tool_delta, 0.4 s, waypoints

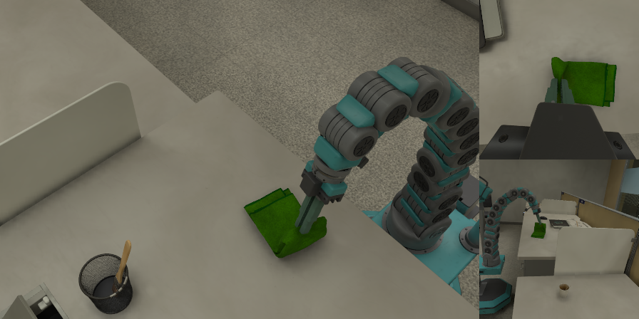R 135 903 496, -25 93 -27, -47 13 87, 6. Camera 1851, 1 81 59, 100 -1 0

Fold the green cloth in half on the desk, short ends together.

R503564494529500512499
